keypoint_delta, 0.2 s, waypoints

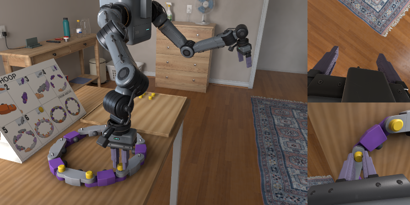R -95 505 668, 0 100 0, -97 0 23, 21. L 590 402 1590, 31 94 16, 18 11 -98, 94. Base. Camera 561, 1 40 92, 100 -2 0

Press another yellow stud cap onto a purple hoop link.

R500505500480500505520500495 L500500500 B500500500
